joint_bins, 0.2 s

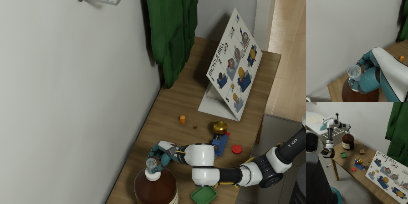R joints 32 5 101 -35 -90 95, 574 -370 301, 69 -4 -73, -7 -100 -1, 18, tips 15 23 124, 16 68 125, 6 45 65, -10 42 58, -22 41 53. Torso joints 332. Base. Camera 774 441 1727, -17 -59 -79, -92 39 -9

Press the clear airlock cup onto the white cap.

124 128 127 128 132 131 8 128 128 128 128 128 128 128 128 128 128 129 128 128 128 127 128 128 128 128
